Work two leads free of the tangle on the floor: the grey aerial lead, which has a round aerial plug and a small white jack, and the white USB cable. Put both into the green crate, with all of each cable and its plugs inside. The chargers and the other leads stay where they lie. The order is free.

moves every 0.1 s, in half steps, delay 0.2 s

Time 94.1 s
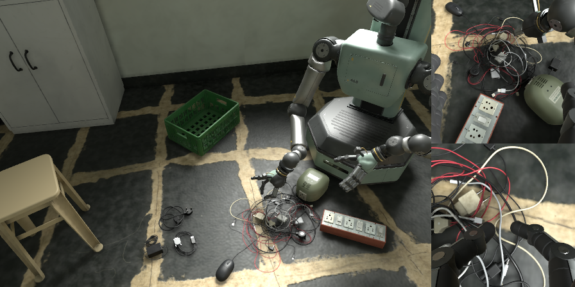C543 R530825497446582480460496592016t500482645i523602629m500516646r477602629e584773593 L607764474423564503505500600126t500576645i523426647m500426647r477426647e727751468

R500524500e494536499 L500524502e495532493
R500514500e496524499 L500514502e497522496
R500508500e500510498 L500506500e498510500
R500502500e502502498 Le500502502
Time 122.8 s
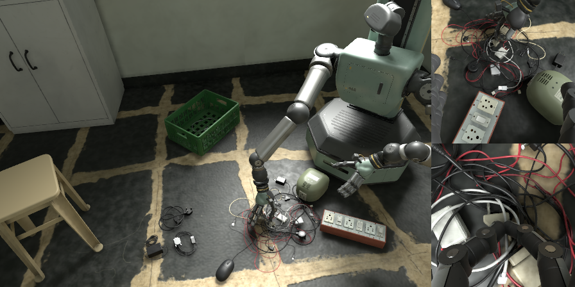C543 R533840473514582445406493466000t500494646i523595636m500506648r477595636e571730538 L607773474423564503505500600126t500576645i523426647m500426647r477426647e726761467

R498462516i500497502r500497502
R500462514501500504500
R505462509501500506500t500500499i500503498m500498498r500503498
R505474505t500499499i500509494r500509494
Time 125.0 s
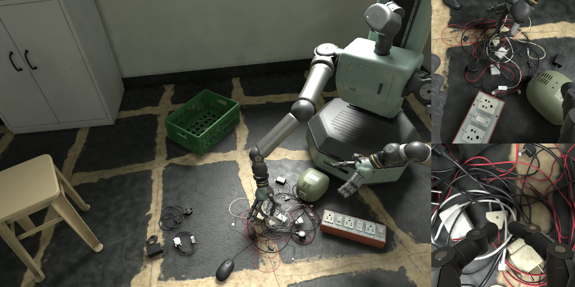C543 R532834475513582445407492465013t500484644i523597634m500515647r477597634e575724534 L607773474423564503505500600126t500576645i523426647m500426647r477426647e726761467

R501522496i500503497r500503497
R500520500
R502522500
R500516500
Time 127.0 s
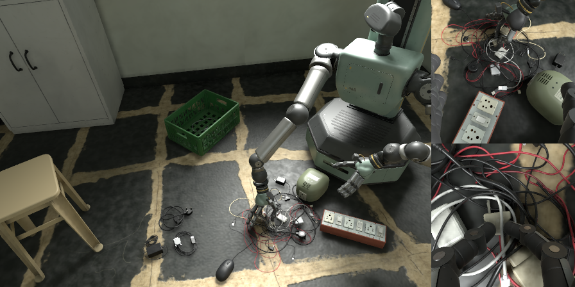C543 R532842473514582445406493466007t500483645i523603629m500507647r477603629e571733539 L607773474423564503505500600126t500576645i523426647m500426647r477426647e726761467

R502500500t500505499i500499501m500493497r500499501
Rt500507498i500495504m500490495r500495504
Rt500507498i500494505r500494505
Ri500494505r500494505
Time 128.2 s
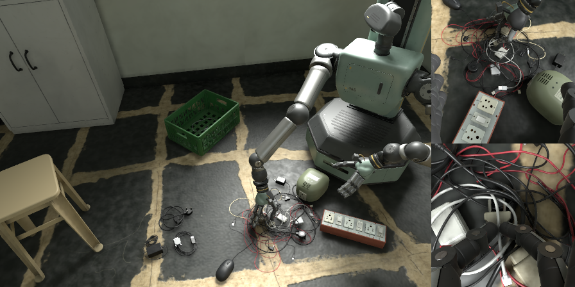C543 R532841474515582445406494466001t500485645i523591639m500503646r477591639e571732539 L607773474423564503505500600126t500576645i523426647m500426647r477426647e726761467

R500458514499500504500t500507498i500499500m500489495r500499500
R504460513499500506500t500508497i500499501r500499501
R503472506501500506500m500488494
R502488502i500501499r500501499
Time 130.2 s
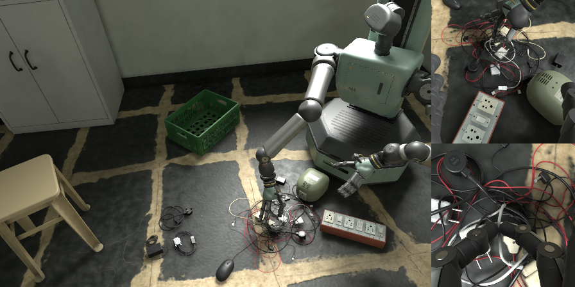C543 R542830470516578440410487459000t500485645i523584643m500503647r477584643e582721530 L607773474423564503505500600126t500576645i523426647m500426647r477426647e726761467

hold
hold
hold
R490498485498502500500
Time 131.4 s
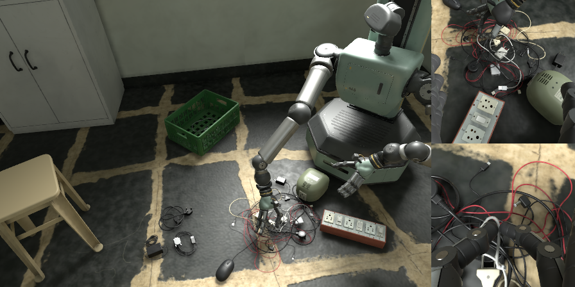C543 R536831456516572433409485462000t500485645i523584643m500503647r477584643e573730537 L607773474423564503505500600126t500576645i523426647m500426647r477426647e726761467

R491514489494502499500e475554553
R509522495496502498500e497532522
R505520495496502498500e514518500
R501522494496502499500
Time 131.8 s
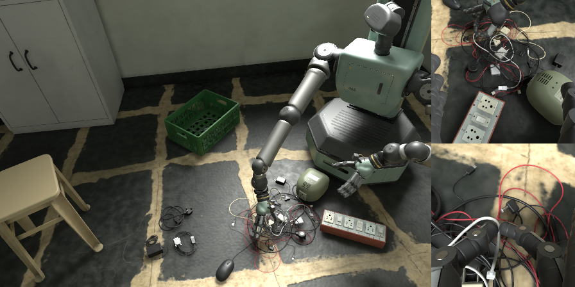C543 R532834452515569430409483463000t500485645i523584643m500503647r477584643e565743549 L607773474423564503505500600126t500576645i523426647m500426647r477426647e726761467

R508520497
R504510499498500500500
hold
R500498502
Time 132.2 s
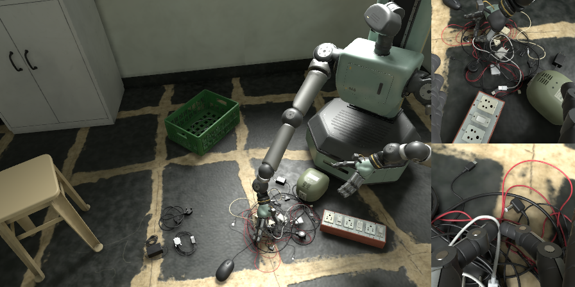C543 R533839451515568428408483464000t500485645i523584643m500503647r477584643e568747549 L607773474423564503505500600126t500576645i523426647m500426647r477426647e726761467

hold
Ri500503498m500487493r500503498
Rt500507497m500490495
Rt500502499i500511492m500501498r500511492
Rt500498500i500517487m500510500r500517487
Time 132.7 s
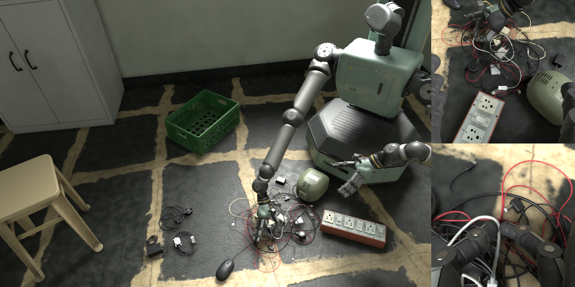C543 R532839451515568428408483464000t500485645i523584643m500503647r477584643e569747549 L607773474423564503505500600126t500576645i523426647m500426647r477426647e726761467

Rt500497500i500515489m500512500r500515489
Rt500496501m500512501
Rt500497500m500506500
Rt500499500m500502500
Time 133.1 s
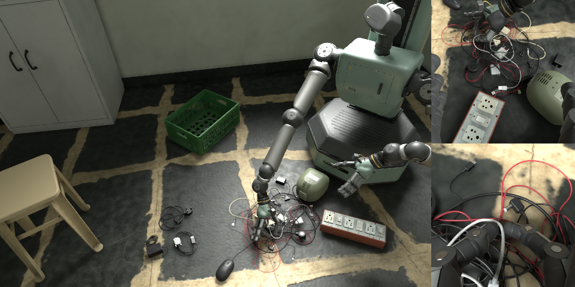C543 R532839451515568428408483464008t500485645i523594637m500511646r477594637e569747549 L607773474423564503505500600126t500576645i523426647m500426647r477426647e726761467

Ri500504497r500504497
hold
Ri500504496r500504496
Ri500503497r500503497
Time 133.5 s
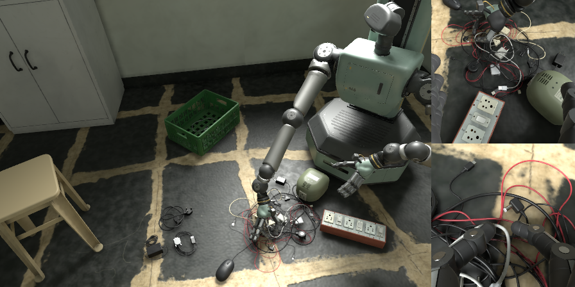C543 R532839451515568428408483464016t500482645i523598633m500516646r477598633e569747549 L607773474423564503505500600126t500576645i523426647m500426647r477426647e726761467

hold
hold
hold
Re513502492
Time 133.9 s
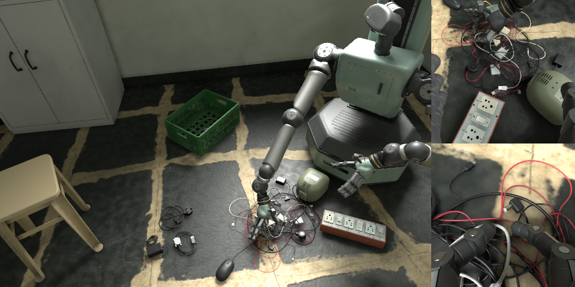C543 R532839451515568428408483464016t500482645i523602629m500516646r477602629e569747549 L607773474423564503505500600126t500576645i523426647m500426647r477426647e726761467

R502498502e531508482
R502498502e543514479
R500498502e540520487
Re531522498
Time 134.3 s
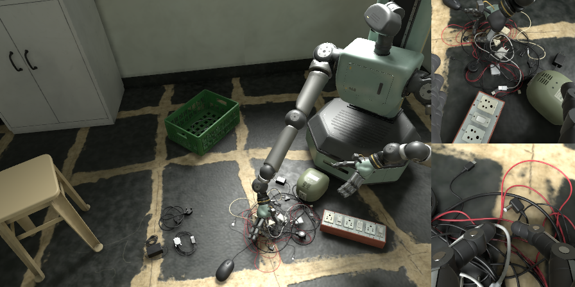C543 R532839451515568428408483464016t500482645i523602629m500516646r477602629e572748547 L607773474423564503505500600126t500576645i523426647m500426647r477426647e726761467

Re522524505
Re513522512
Re504520515
R500500502500502500500e496518518
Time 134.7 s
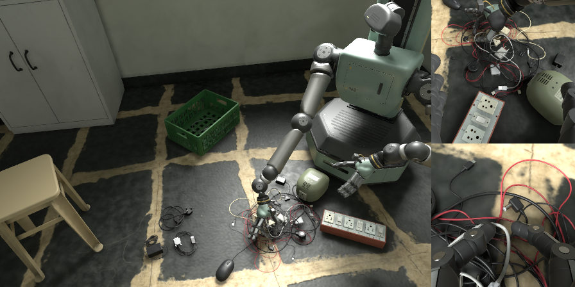C543 R532839451515568428408483464016t500482645i523602629m500516646r477602629e579752546 L607773474423564503505500600126t500576645i523426647m500426647r477426647e726761467

Re487514521
Re481510520
hold
hold
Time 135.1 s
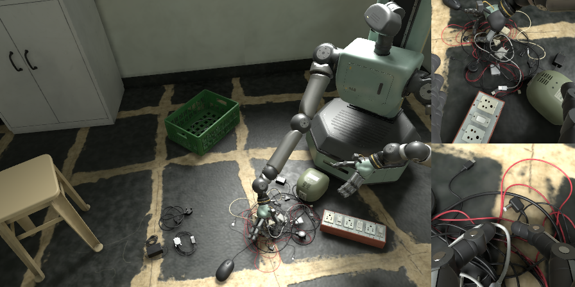C543 R532839451515568428408482464016t500482645i523602629m500516646r477602629e579756549 L607773474423564503505500600126t500576645i523426647m500426647r477426647e726761467

R502496502
hold
hold
R491474493
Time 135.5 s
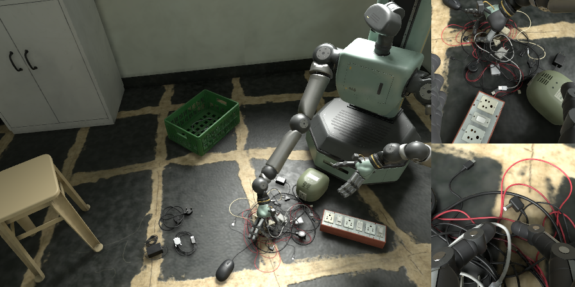C543 R532839451515568428408483465016t500482645i523602629m500516646r477602629e578757550 L607773474423564503505500600126t500576645i523426647m500426647r477426647e726761467

R482450486
R480440483
R484450486
R491470491
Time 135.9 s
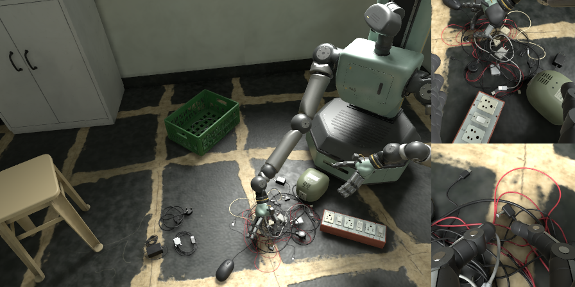C543 R530832449515568428408482465016t500482645i523602629m500516646r477602629e579756549 L607773474423564503505500600126t500576645i523426647m500426647r477426647e726761467

hold
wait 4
R500496502
hold
hold
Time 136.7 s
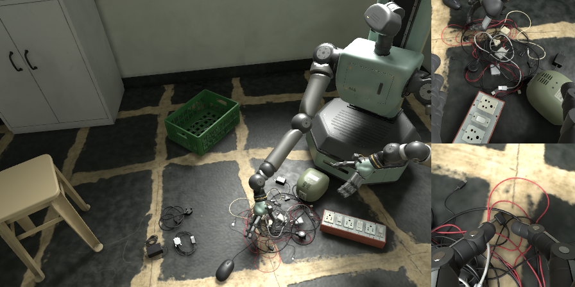C543 R528827447515568428408483465016t500482645i523602629m500516646r477602629e580754547 L607773474423564503505500600126t500576645i523426647m500426647r477426647e726761467

hold
R500498502
R491498507502502500500
R476498517504508501500
R456500529506514501500e490510515
R443502539508518503500e485514522
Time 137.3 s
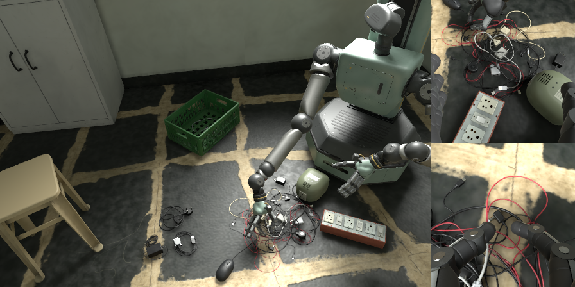C543 R526827448514568428408483466016t500482645i523602629m500516646r477602629e579754547 L607773474423564503505500600126t500576645i523426647m500426647r477426647e726761467

R429498549509522505500e485518526
R425492553511524506500e486518528
R420486556511528506500e484522532
R427480553509528507500e485524536
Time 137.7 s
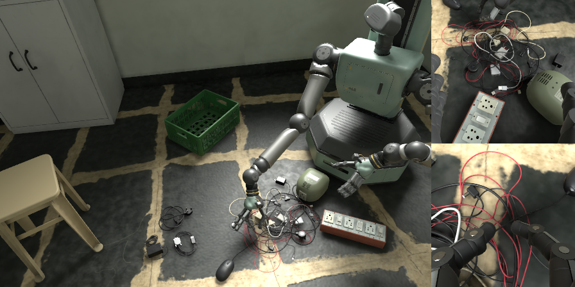C543 R513827457502573432404482478016t500482645i523602629m500516646r477602629e578757551 L607773474423564503505500600126t500576645i523426647m500426647r477426647e726761467

R433476552507528507500e486526543
R448472544505528507500e486526545
R465470534503526506500e488528547
R487472524501522506500e490528549
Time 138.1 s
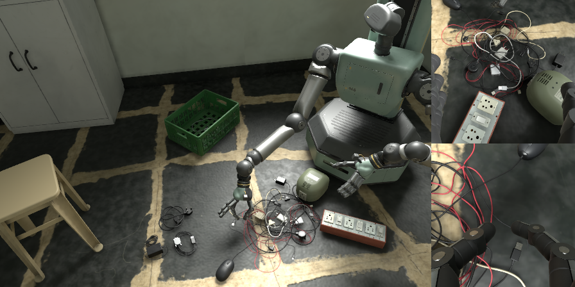C543 R497823468485577438402478497016t500482645i523602629m500516646r477602629e575763559 L607773474423564503505500600126t500576645i523426647m500426647r477426647e726761467

R510480515499518504500e491526551
R531488508498514502500e493524552
R548496504498510498500e494522550
R564506502499508494500e494520548
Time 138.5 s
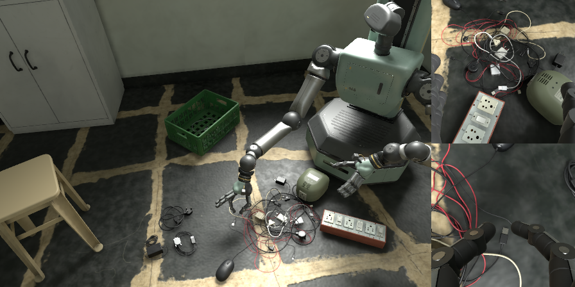C543 R496818473473577442404474512016t500482645i523602629m500516646r477602629e573769570 L607773474423564503505500600126t500576645i523426647m500426647r477426647e726761467

R574516502497504492500e496518546
R580522504499502492500e499514542
R580526506499502490500e499512538
R576526508499500490500e500510532
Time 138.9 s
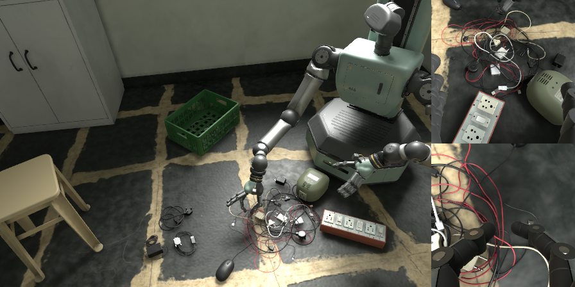C543 R511821473473578443404478516016t500482645i523602629m500516646r477602629e572774581 L607773474423564503505500600126t500576645i523426647m500426647r477426647e726761467

R563524508501500492500e499508526
R551518509501500492500e500504518
R531510506501500494500e499502510
R516506504
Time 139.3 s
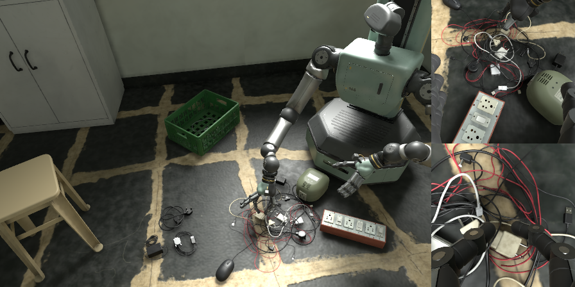C543 R527826475477580444403484517016t500482645i523602629m500516646r477602629e572776588 L607773474423564503505500600126t500576645i523426647m500426647r477426647e726761467

hold
hold
hold
hold
R501514496500494502500
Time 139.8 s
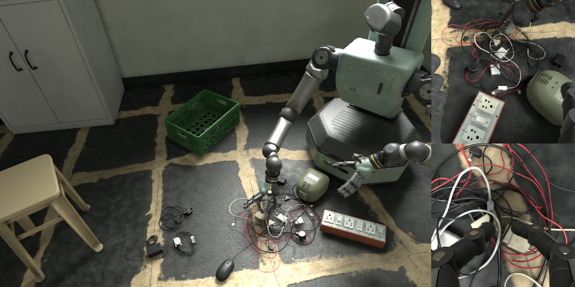C543 R530828476479580444402486517016t500482645i523602629m500516646r477602629e572776590 L607773474423564503505500600126t500576645i523426647m500426647r477426647e726761467

R501528494500488502500
R501534494500488502500
R499528494500490502500
R499522496500494502500
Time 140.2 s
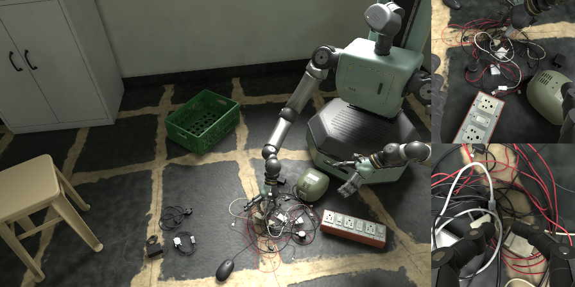C543 R530832475481580443402485511016t500482645i523602629m500516646r477602629e572776589 L607773474423564503505500600126t500576645i523426647m500426647r477426647e726761467

R500520498
R502520500
R500518502
R500510500
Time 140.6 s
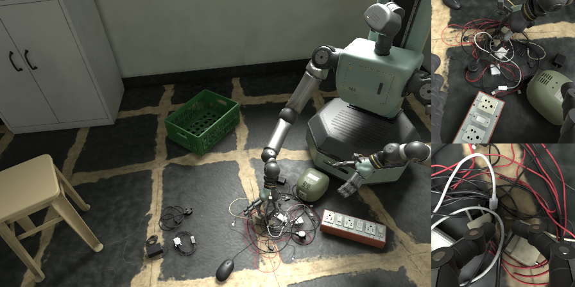C543 R530837474483580442402484508016t500482645i523602629m500516646r477602629e571775588 L607773474423564503505500600126t500576645i523426647m500426647r477426647e726761467

hold
hold
hold
Rt500501500
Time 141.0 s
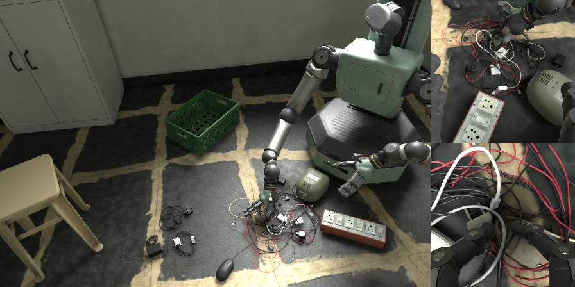C543 R530839474483580442402484508016t500482645i523602629m500516646r477602629e572776588 L607773474423564503505500600126t500576645i523426647m500426647r477426647e726761467

Rt500504500m500497501
Rt500505500m500496501
Rt500505500m500496500
Rt500505500m500494500
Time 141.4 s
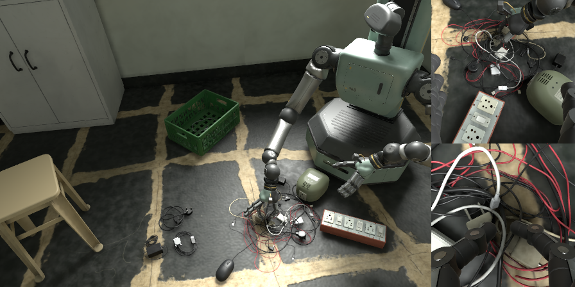C543 R530839474483580442402484508013t500484645i523602629m500515647r477602629e572776588 L607773474423564503505500600126t500576645i523426647m500426647r477426647e726761467

Rt500505500m500494500
Rt500505500m500494500
Rt500505500m500493499
Rt500505500m500493499
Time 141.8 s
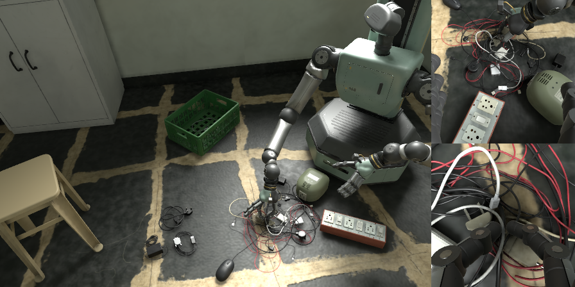C543 R530839474482580442402484508003t500490645i523602629m500511648r477602629e572776588 L607773474423564503505500600126t500576645i523426647m500426647r477426647e726761467

Rt500505500m500493499
Rt500506500m500497499
Rt500504498i500499501m500492497r500499501
Rt500508496i500496504m500486494r500496504
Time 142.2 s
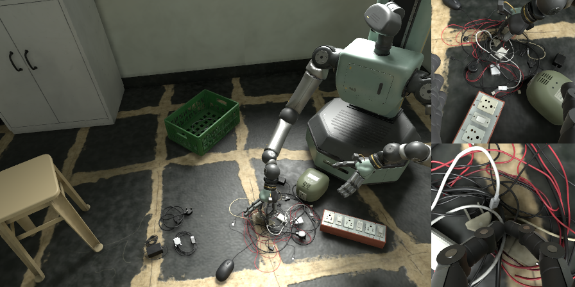C543 R530839474482580442402484508000t500493646i523602629m500508648r477602629e572776588 L607773474423564503505500600126t500576645i523426647m500426647r477426647e726761467

Rt500510495i500494505m500482492r500494505
Rt500510495i500494505r500494505
Ri500494505r500494505
R496490503i500494505r500494505
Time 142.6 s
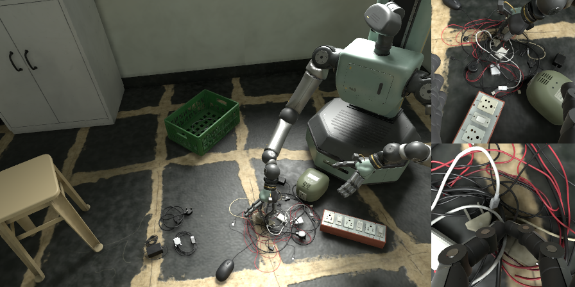C543 R530839474482580442402484508000t500494646i523598633m500507648r477598633e572776588 L607773474423564503505500600126t500576645i523426647m500426647r477426647e726761467

R487478504i500493505r500493505
R479466507m500483492
R477464507
R474468511i500497502r500497502
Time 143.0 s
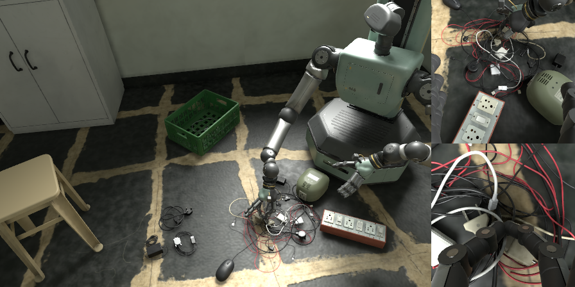C543 R528836475483580442402484508000t500494645i523591639m500507648r477591639e571775588 L607773474423564503505500600126t500576645i523426647m500426647r477426647e726761467

R477470509i500496502r500496502
R481478506
hold
R498496502i500496502r500496502
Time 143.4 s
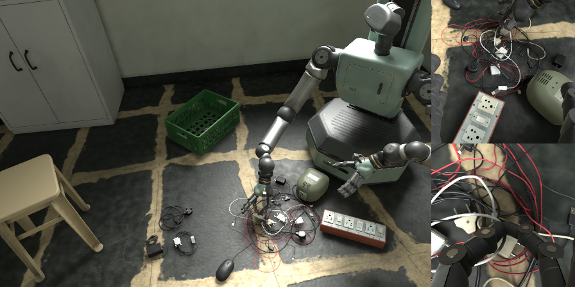C543 R523830477482580442402484508000t500494645i523586642m500507648r477586642e569774589 L607773474423564503505500600126t500576645i523426647m500426647r477426647e726761467

Ri500496502r500496502
R500498500i500496502r500496502
R498498500i500497501r500497501
R490486503498504500500i500497501r500497501e492494503
R481474508498508500500i500497501r500497501
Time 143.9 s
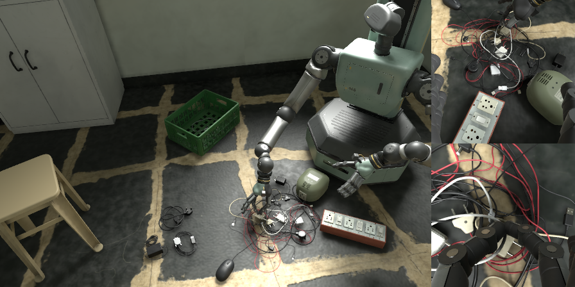C543 R522830477483580442402484508000t500494645i523582644m500507648r477582644e568774589 L607773474423564503505500600126t500576645i523426647m500426647r477426647e726761467

R475470509498508502500
R473470509498508502500
R472468511498510500500
R475468509498510500500
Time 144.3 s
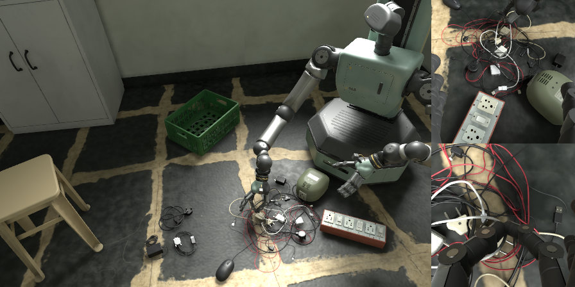C543 R519826478480579442402484512000t500494645i523578645m500507648r477578645e567773590 L607773474423564503505500600126t500576645i523426647m500426647r477426647e726761467

R475470509498508500500
R477474507498508502500
R485484504
hold
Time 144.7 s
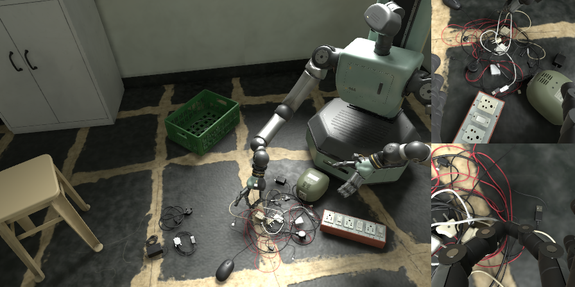C543 R513819480476578443403484519000t500494645i523578645m500507648r477578645e565772590 L607773474423564503505500600126t500576645i523426647m500426647r477426647e726761467

hold
hold
hold
hold
